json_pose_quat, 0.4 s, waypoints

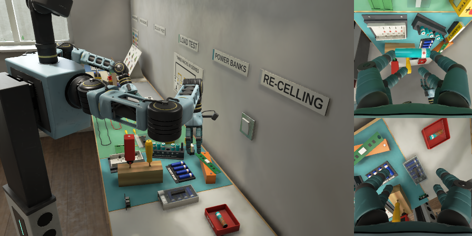R 359 -429 232, -8 -17 -98, -83 -53 16, 87, tips 19 -52 131, 19 52 131, -19 52 131, -19 -52 131. L 434 -4 226, -16 -60 -78, 89 -43 15, 59, tips 19 37 131, 19 -39 131, -19 -19 128, -19 19 129. Base. Camera -382 -948 762, 70 58 -42, 65 -76 3
{"right": {"position": [0.359, -0.429, 0.232], "rotation": [0.096, 0.874, -0.476, 0.004], "gripper": 0.087, "thumb": [0.019, -0.052, 0.131], "index": [0.019, 0.052, 0.131], "middle": [-0.019, 0.052, 0.131], "ring": [-0.019, -0.052, 0.131]}, "left": {"position": [0.434, -0.004, 0.226], "rotation": [0.231, 0.812, 0.481, -0.236], "gripper": 0.059, "thumb": [0.019, 0.037, 0.131], "index": [0.019, -0.039, 0.131], "middle": [-0.019, -0.019, 0.128], "ring": [-0.019, 0.019, 0.129]}, "base": [0.000, 0.000, 0.000]}

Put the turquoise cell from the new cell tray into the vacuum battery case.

{"right": {"position": [0.401, -0.312, 0.276], "rotation": [0.006, 0.981, -0.193, 0.005]}, "left": {"position": [0.457, -0.022, 0.247], "rotation": [0.235, 0.591, 0.663, -0.395], "gripper": 0.044, "thumb": [0.019, 0.032, 0.131], "index": [0.019, -0.030, 0.131], "middle": [-0.019, -0.030, 0.131], "ring": [-0.019, 0.031, 0.131]}}
